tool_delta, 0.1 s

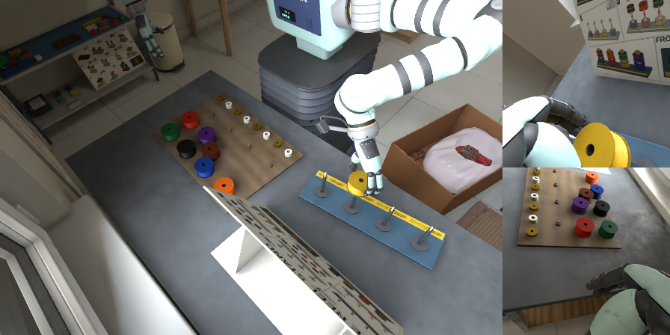R -363 599 1019, 30 89 33, 2 34 -94, 81, tips 13 -10 103, 18 89 104, 3 90 105. L 215 625 418, 0 100 0, -39 0 92, 49, tips 12 -8 104, 20 -70 105, 5 -70 105. Base. Camera 1500, -6 80 60, 100 7 0

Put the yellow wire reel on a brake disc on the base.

R500500500t500500500i500500500m500500500 L500499508500500500485t501486499i500507499m500507499
